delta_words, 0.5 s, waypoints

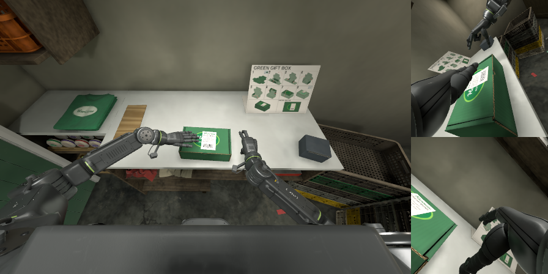R 175 559 356, -1 79 61, -1 -61 79, 81, tips 12 -10 103, 20 89 104, 6 90 106, -8 34 56, -17 33 50. L -110 587 346, 24 97 8, -92 26 -30, 25, tips 47 -87 63, 22 -120 82, 3 -129 86, -15 -122 82, -34 -104 70. Base. Head 0 55. Camera 1522, 0 82 57, 100 0 0

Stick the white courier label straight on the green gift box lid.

R right 0t500500500i500500500m500500500r500500500l499500499 L left 126 up 16 near 12 tipnear 1 ccw 12 tipleft 3 close 1t500500500i500500500m500500500r500500500l500500500 B500500500
